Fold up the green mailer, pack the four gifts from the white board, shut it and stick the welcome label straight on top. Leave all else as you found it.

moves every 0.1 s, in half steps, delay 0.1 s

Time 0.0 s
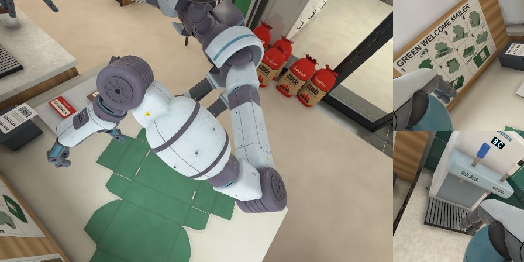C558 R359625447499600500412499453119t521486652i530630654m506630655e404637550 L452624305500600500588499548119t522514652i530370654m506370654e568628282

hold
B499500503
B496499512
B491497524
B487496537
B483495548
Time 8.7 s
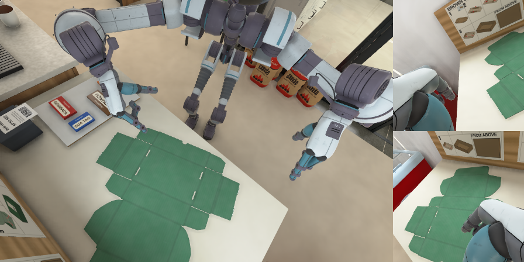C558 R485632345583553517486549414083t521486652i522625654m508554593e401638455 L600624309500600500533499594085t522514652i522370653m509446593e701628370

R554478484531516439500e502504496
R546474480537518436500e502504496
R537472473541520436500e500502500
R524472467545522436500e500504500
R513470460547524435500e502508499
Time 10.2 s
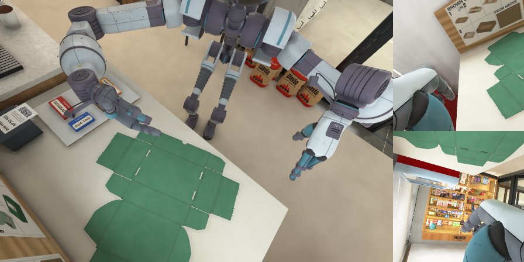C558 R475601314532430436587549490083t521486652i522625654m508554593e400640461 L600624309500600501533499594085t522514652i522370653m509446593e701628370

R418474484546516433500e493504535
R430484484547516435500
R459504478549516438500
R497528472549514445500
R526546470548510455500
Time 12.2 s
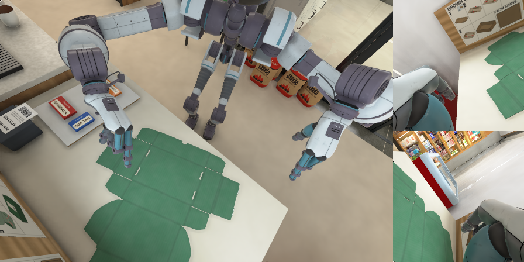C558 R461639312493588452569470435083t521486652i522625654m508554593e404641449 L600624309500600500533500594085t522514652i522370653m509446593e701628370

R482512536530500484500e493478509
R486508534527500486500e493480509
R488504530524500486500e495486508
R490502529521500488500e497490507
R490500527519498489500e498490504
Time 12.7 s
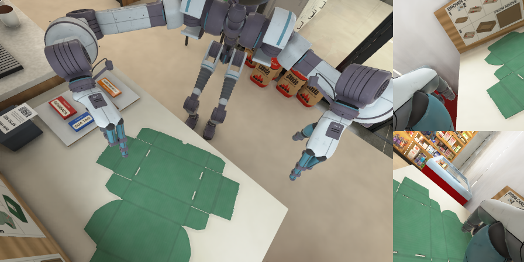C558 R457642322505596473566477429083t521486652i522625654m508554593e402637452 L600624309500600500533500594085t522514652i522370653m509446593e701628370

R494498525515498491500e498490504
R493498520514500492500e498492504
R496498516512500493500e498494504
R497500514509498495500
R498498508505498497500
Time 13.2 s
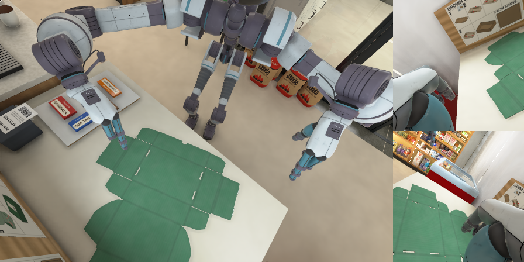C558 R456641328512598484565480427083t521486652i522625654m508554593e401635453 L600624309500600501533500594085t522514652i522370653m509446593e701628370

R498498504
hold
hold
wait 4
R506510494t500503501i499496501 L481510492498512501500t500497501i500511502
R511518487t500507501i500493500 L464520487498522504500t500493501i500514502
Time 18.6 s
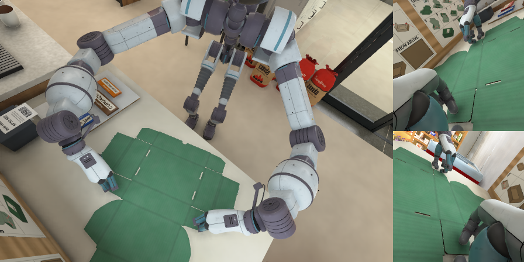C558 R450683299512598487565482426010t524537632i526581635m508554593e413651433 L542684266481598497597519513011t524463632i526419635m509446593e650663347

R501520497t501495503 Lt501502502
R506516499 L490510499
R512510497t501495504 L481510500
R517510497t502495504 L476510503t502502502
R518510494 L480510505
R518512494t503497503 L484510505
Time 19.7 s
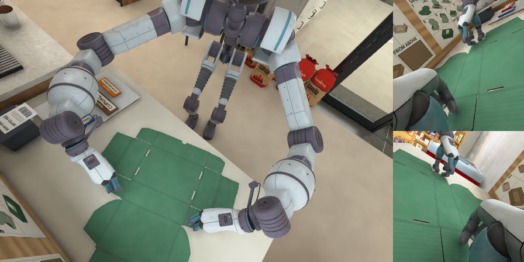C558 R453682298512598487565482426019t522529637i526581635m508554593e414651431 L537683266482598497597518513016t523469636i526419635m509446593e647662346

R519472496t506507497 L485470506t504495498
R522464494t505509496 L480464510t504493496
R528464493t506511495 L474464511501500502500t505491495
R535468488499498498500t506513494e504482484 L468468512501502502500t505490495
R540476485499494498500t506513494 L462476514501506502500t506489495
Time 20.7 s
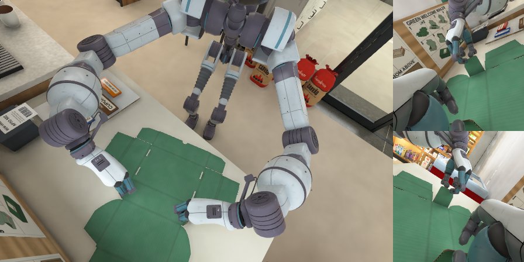C558 R468666291518597486573477436005t529543628i526582635m508554593e419646421 L522667271477597500597523501005t529458629i526419635m509446593e636657341

R539504484486492485500t497496504 L475500508500508512500t498504503
R536510486486498485500t497495504 Lt497505503
R534522487491500489500t497494503 Lt497505503
R532532488496500493500t498494503e509524499 Lt497506503
R529536490t498496502e508518498 Lt497506503
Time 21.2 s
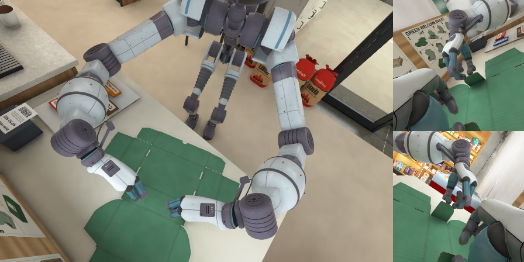C558 R479669287529593478573463442011t525536633i526582635m508554593e424654418 L517666272471596501596529496009t526461632i526419635m509446593e632658341

R523534491e508516498 Lt498506502
R513520495 Lt499503501
Rt499499500 Lt499501500
hold
Lt500499500
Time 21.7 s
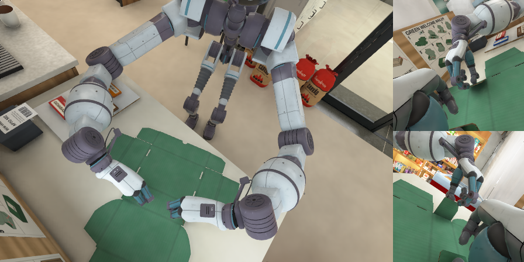C558 R482674286529593478573463442014t523534634i526582635m508554593e425656417 L517667272471596501595529496015t523467634i526419635m509446593e633659341

Rt500500499 Lt500499499
R502504499t500501499 Lt501498499
R510514497
R516524495 L496500500t501498499
R516528495 L484504505500500507500t501498499
R511526496t501501500 L473512509501500513500
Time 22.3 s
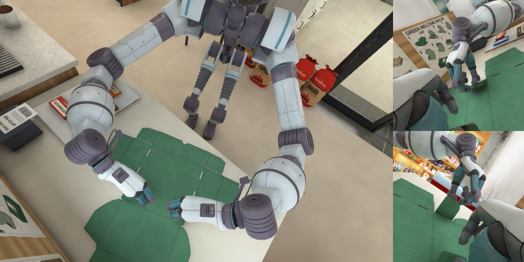C558 R484677285529593478573463442013t523534633i526582635m508554593e427659417 L516667272470595501595530496013t524466633i526419635m509446593e632660341

R507520496 L469524514501500513500
R503506498 L468530512501500509500t500499500
R500480500502500503500t501502500 L471534510t500499500
R496448500504500507500e492460491 L476536507
R486422504505500509500t501501499e488442488 L481534507
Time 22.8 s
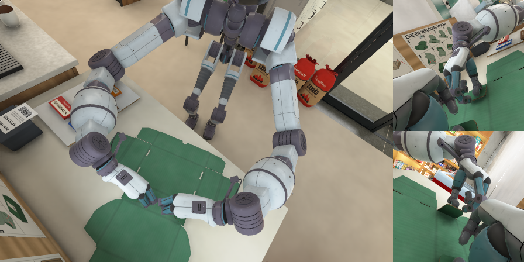C558 R485678285528593479573464442012t524535633i526582635m508554593e427658416 L509672275463593502593537496011t524464633i526419635m509446593e630666343

R476418510508500509500t501500500e488438491 L482530509
R460420519509502511500t500499500e481438500 L482530509
R446430530512508512500 L486526504
R462452550511522510500 L492518502
R492474568507538508500 Lt500501500
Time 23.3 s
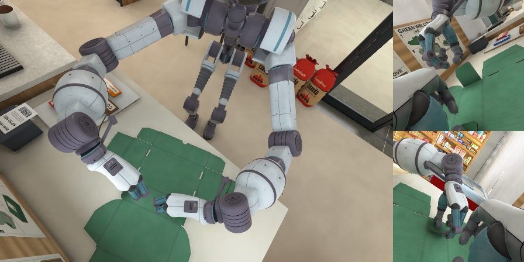C558 R475657290518597485573477436012t524536633i526581635m508554593e420641418 L504680277463593502593537496011t524464633i526419635m509446593e627669345

R514496578505546504500 L500484500499500498500
R524504576503548501500 L503458498499500494500t501501501
R531510575502546499500 L507436496500500493500e500454481
R532508574500546500500 L513434495499500491500e502448480
R532508574500548500500 L526434489500500488500
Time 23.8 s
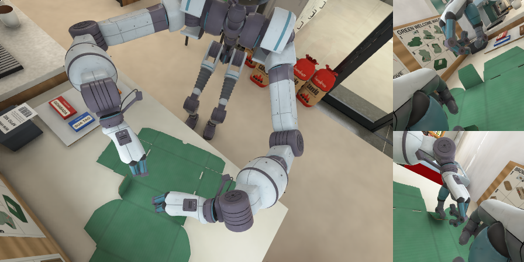C558 R479656310508598482542481411012t524535633i526581635m508554593e408639438 L505671276467594501594533496012t524465633i526419635m509446593e627661341

R532508574502548499500 L540436485499500487500
R531510572502548499500e490496522 L551438481501500486500
R531510572503548501500e497496507 L553444480501500486500
R530508570503548501500e504496491 L536464486499500491500
R530508570503548501500 L511488496500500496500
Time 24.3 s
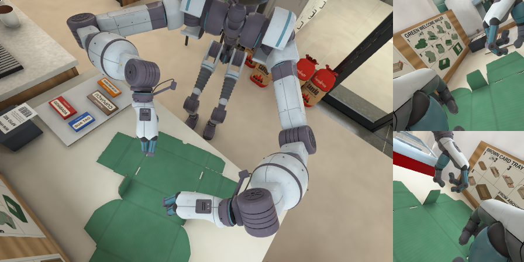C558 R487659329501598480499480402012t524535633i526582635m508554593e405638443 L517655272478598501597522496012t524465634i526419635m509446593e630649338

R530510570504548502500 L499502498
R528510567504546502500
R520506542504530502500
hold
R500500500
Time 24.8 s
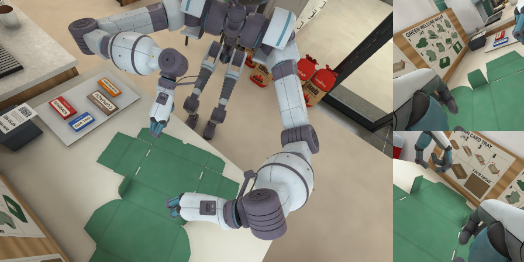C558 R493660344494598481465480408012t524535633i526582635m508554593e409640437 L518655272479598501598521496012t524465634i526419635m509446593e629649338

hold
hold
hold
R517512501 L481502523499508494500t500504500i499496501
R533526504 L459506545497516488500t500507501i499493500
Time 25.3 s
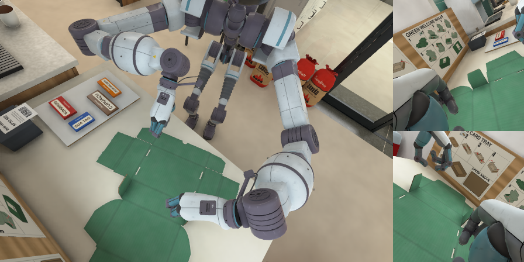C558 R493660344494598482466481408012t524535633i526582635m508554593e409640435 L518655272480598501598520496012t524465634i526419635m509446593e628649338

R540532504e519514470 L447508555495520484500t500510501i499490500
R539530502500502500500e518512468 L450506553497520483500t499511504i498489504
R540528501 L453504554497522483500t496511509i497489510
R539532502 L453506554498522485500t496510514i497491514
R533530501 L454514551496520486500t498509514i498492514e454484497
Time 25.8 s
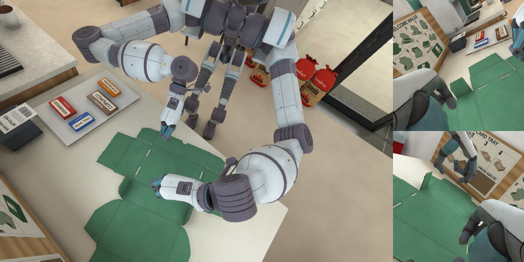C558 R503668345494598482465481408012t524535633i526582635m508554593e415645427 L505657286494600500597506477036t522481641i523402643m509446593e616645336

R527530502 L455520546497516488500t503510510e460488499
R520528502 L468530536498512489500t502507504i500494504
R513528502 L478542525500510493500t502504501
R507528500 L488548512500506496500
R503528501 L494552506
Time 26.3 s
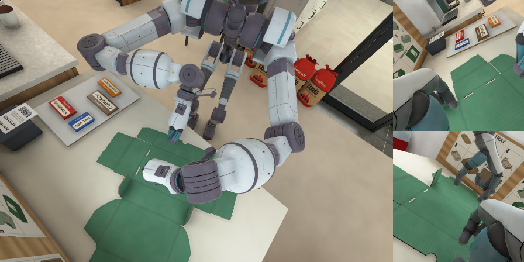C558 R509676345494598482465481408012t524535633i526582635m508554593e418650425 L497665296503600499594497465052t523492653i521393654m509446593e609646336

R500522500 L498552501t498501500i500499500
R500518500 L500548500
R500516500 L502542499
R500512500e498500504 L502532499
R500508500 L500524500
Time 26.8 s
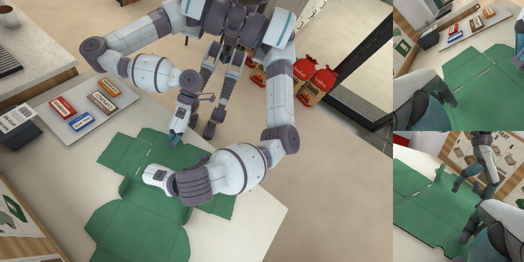C558 R509681345494598483465481408012t524535633i526582635m508554593e418652426 L497677296504600499593496465054t521493653i521392654m509446593e610652338

R500508500 L498520501
R500510500 L500520500
R499510498 L500528500
R499510498 L500534500
R497510499 L499540498
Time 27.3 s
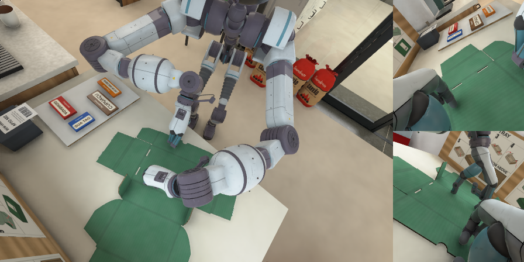C558 R510683346494598482465481408012t524536633i526582635m508554593e418653426 L496679296501600499594499465053t521493653i521393654m509446593e610654339

Rt500499501 Li501498501
R497508495
hold
Rt500497502 Li502497501
L499540498t500499501
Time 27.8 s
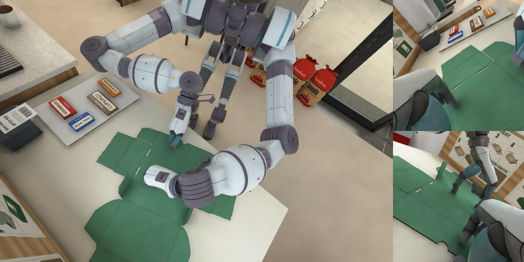C558 R510683346494598482465481408011t524537632i526582635m508554593e418653427 L497679296499600499594500465053t521493653i521393655m509446593e611655339

R495508487t500497502 Li502496501
R493508481
R491510477t500498502 Li502496500
R490508480 Lt500497500i501501500m500500499
R492504486t500499502 Lt501490500i502509500m500500497
R492498486 Lt501482499i502517500m500501496
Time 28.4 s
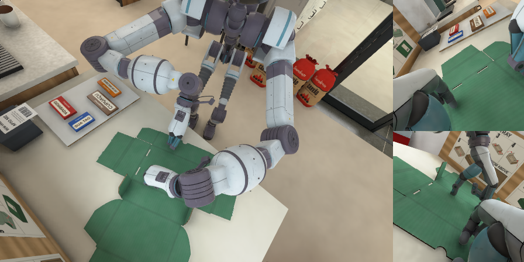C558 R509682343494598483465482408015t524533634i526582635m508554593e418653426 L497679296500600499594500465053t521492654i520393655m509446593e611655339

R494490485 Lt501483499i502515500m500500496
R494482485t499503499e499482494 Lt501490499i502510500m500500496
R492476484t499505497e496478493 Lt501499500i502505500m500500496
R490470480t499507496 Lt501504500i502502500m500500496e502500499
R489468474t499509495 Lt500505501i501501501m500500496
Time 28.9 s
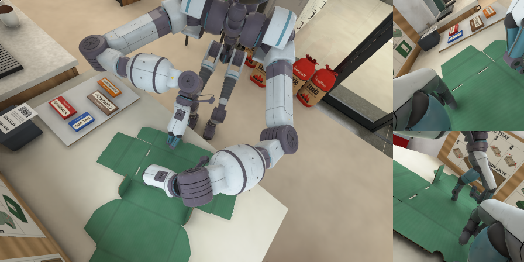C558 R508678342494598483465481408019t525529637i526582635m508554593e418649425 L496679297500600499594500465041t521482653i520396654m509446586e610654338

R486466469t499511495 Lt500507501i501500501
R486476469t499513494 Li501499501m500499500
R488486472498500501500t499513494 Lt501508500m500500502
R495502496497500502500t499514494 Lt501508500i502499500m500500504
R505518520492500502500t500513495 Li502498500m500500504
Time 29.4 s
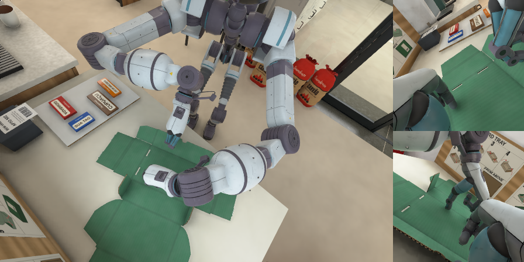C558 R507670338493598482465481408015t523533632i526582635m508554593e418646423 L496679296500600499594499465044t521485653i520394654m509446584e611654338

R512534535490500503500t501503500e497518514 Lt500506500m500500504
R513540534490500503500t501495503e498520513
R509544518495500503500t501493504e500522512 Li501498501m500500502
R502540503497500502500e501520509 Lt500506500
R499526494 Lm500500501
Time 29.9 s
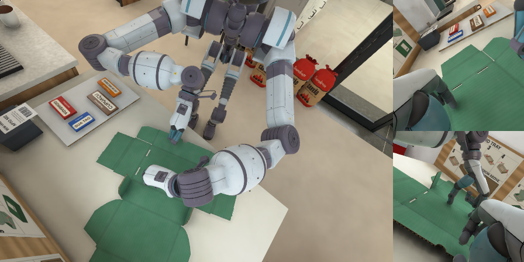C558 R509678345491596475466473410010t524538632i526582635m508554593e417651426 L496679296500600499594499465045t521486653i520394654m509446589e611654338

Lm500500501
hold
Lm500500501
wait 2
R497504495
R495506491
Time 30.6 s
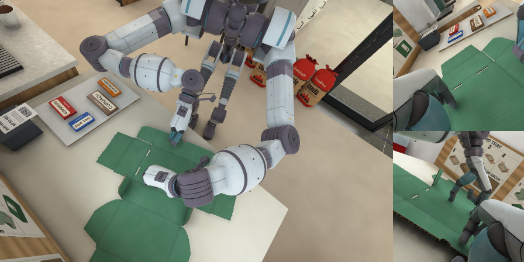C558 R509680345490596474466472410011t525536633i526582635m508554593e418652426 L496679296500600499594500465047t521487653i520394654m509446591e611654338

R495508491
hold
hold
hold
R492506479498500501500
R486508464
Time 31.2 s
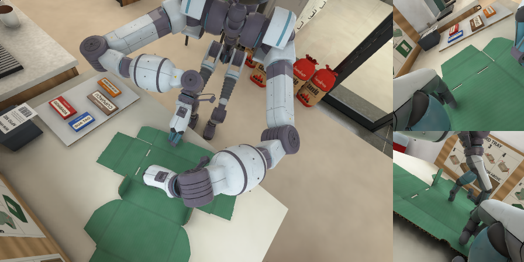C558 R509681344490596474466472410012t525536633i526582635m508554593e418653427 L496679296500600499594500465047t521487653i520394654m509446591e611654338

R486506464
R489498469
R489480474e497482495
R489466474t499500500e497472490
R487462470
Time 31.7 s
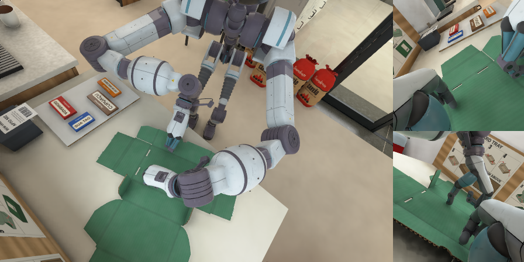C558 R506678337490596473466471410013t525535634i526582635m508554593e417650425 L496679296500600499594500465047t521487653i520394654m509446591e611654338

R486466464499500498500
R483470456
R480478451t499503498
R479486450497500502500t500504497e500486493
R478492448492500502500e500490496
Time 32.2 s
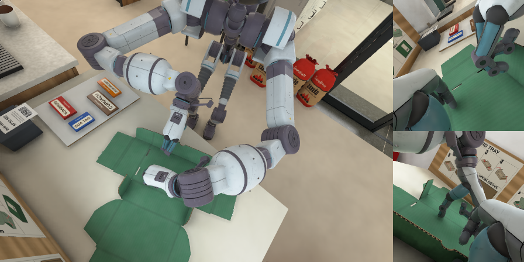C558 R503670328490596472466471411015t524532635i526582635m508554593e418646423 L496679296500600499594500465047t521487653i520394654m509446591e611654338

R478502448490500503500t500505497e501498497
R479512450490500503500t500506497e502506499
R483518456492500502500
R486522464
R489522474t500504499
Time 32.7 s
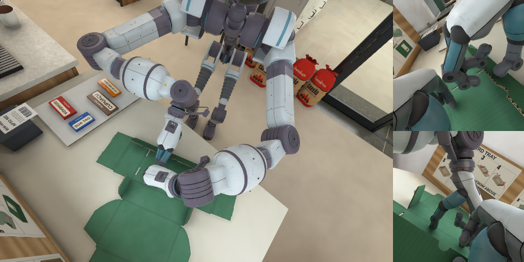C558 R499671317487593466467463413012t524536632i526582635m508554593e419647422 L496679296500600499594500465048t521488653i520394654m509446591e611654338

R490518480
R492514484t501504500
hold
hold
R496494498503500498500t501501501i499503500
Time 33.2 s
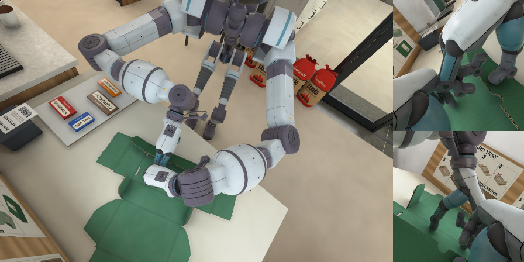C558 R498672316487593465467463413013t523535632i526582635m508554593e419648422 L496679296500600499594500465048t521488653i520394654m509446591e611654338

R502478511508500498500t501497502i499506500
R507468519511500496500t501494501i499509500e499468491
R509466527515500494500t500487505i498510503e499466491
R497464539518500494500t500485510i498508507
R485468549516500495500t498480515i497510514
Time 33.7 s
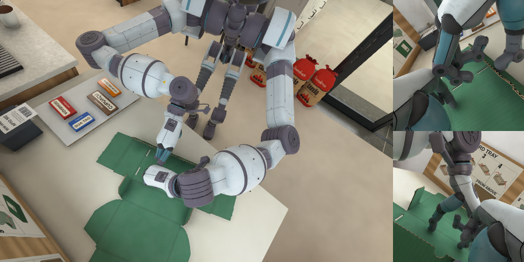C558 R500664321490596473466471410028t524525636i524592637m508554593e418641422 L496679296500600499594500465048t522488653i520394654m509446591e611654338

R475470552513500495500t496483515i498507515
R473472553515498494500t499489510i499511511
R470478555516496495500t500493504
R467488557514494496500t501498501i500508501e467478554
R462496558512492497500t499499500e465482563
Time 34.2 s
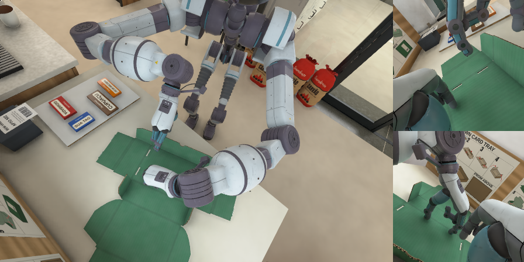C558 R494657337494599484467483407056t522504654i522608655m508554593e410636432 L496679296500600499594500465048t522488653i520394654m509446591e611654338

R459500557511490496500i500503500e464486573
R460502554511490496500e467488573
R458502555511490496500
R460502554512490497500
R459504552512490497500
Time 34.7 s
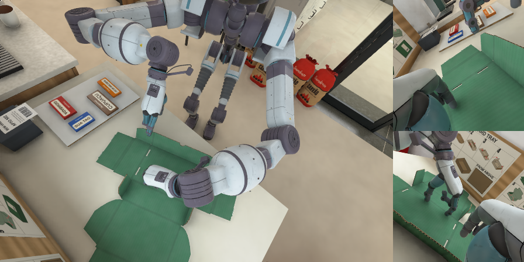C558 R484656353498600492475492404059t521504653i521612655m508554593e402633452 L496679296500600499594500465048t521488653i520394654m509446591e611654338

R467514546511492496500
R470526536510494497500
R478538522506494499500
R487546510503496498500
R494550501
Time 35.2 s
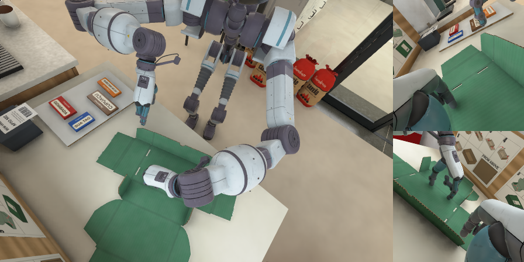C558 R477661364500600499481499402059t521504653i521612655m508554593e398634466 L496679296500600499594500465048t521488653i520394654m509446591e611654338

R498550497e500510512
R497548495
R497546495
R498532497
hold
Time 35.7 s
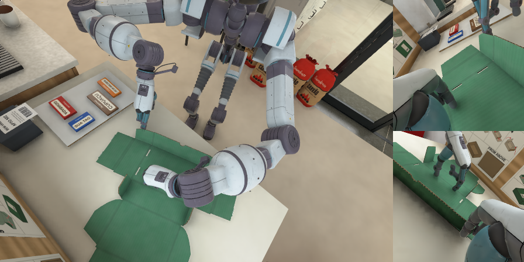C558 R477672364500600500482500402058t521504653i521611655m508554593e398637469 L496679296500600499594500465048t521489653i520394654m509446591e611654338

hold
R494504482t500501500i500498500
R490502468t500504500i500495500
R484496454i500495500
R482490443t500504500i500495499
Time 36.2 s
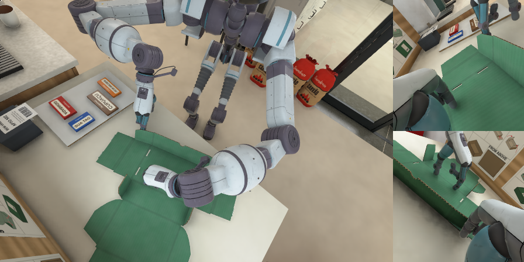C558 R476672361500600500481500402054t521506653i522607655m508554593e399638466 L496679296500600499594500465048t521489653i520394654m509446591e611654338

R487488435t500504500i500495495
R495490433t500504500i500495492e514498445
R507496430t500504499i500497491e517498439
R517502431t500504497i501498492
R528508437t500505493i501497492
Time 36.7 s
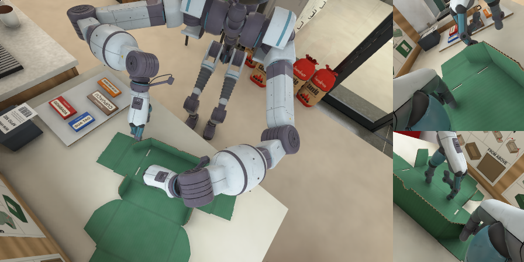C558 R476669345501600500481500402043t521512653i522597645m508554593e403638451 L496679296500600499594500465048t521489653i520394654m509446591e611654338

R535516446t501504492i502497492
R543516458i501496493
R545514471t501504491i501496496
R542510489t501505491i500496499
R537510504t501505491i500495500e510500478
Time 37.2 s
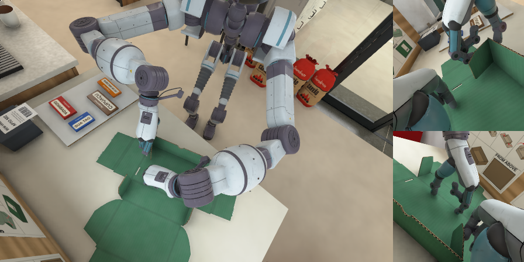C558 R486671335500600500481500402033t523519641i525591635m508554593e409642438 L496679296500600499594500465048t522489653i520394654m509446591e611654338

R526508508t501504494i500495500
R516508507t501504497i500501500
R510508506t501504498i500502500
R508508502
R506506499t500503500
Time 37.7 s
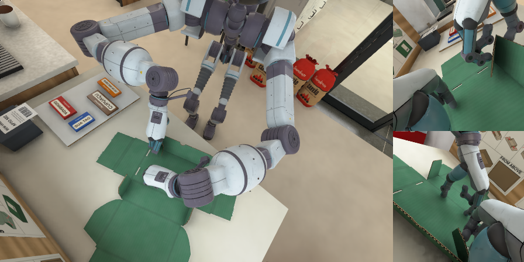C558 R492672338500600499481499402025t524526633i525589635m508554593e409642436 L496679296500600499594500465048t521489653i520394654m509446591e611654338

R503506498t500505500
R502506496
hold
R500504493t500500499i500497499m500500499
R499504491t501507497i502489496m500500496
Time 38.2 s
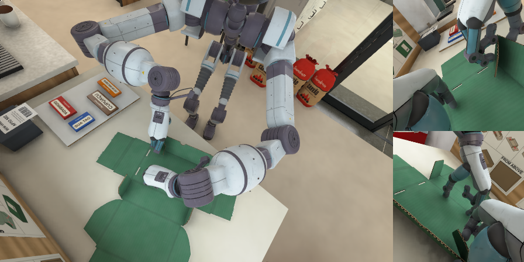C558 R493672338500600499481500402020t524531633i525589635m508554593e410642435 L496679296500600499594500465048t521489653i520394654m509446591e611654338

R498504489t501515495i503483494
R497504488t501512496i502488496m500500496
R498504489t500507499i500496500m500500496
R498504489t500503501i499499502m500500496
R498504489t500503501i500499502m500500496
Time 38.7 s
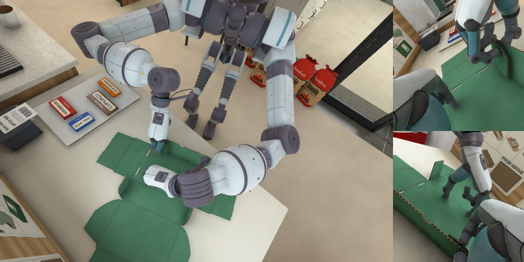C558 R493672337500600499481500402002t525542630i527575631m509554587e410643434 L496679296500600499594500465048t521489653i520394654m509446591e611654338

R497506490i500498501m500500496
R498506492t500504499i500495500m500500496
Rt501505499m500500496
Rt501505499i501495499m500500497
Rt501507498i501493498m500501497
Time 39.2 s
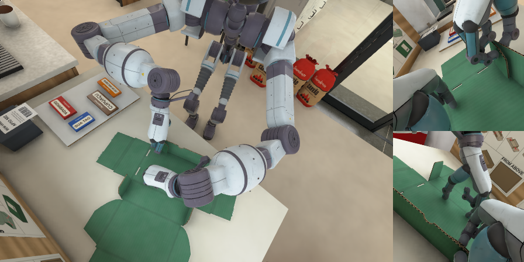C558 R493672336500600499481499402000t525545631i527573633m509554581e410643434 L496679296500600499594500465048t521489653i520394654m509446591e611654338

Ri501494498m500501499
R496506493t500502499i500498499m500500501
R492506491503500501500t500499500i500501500
R489506490
R489504490t500498500i500502500
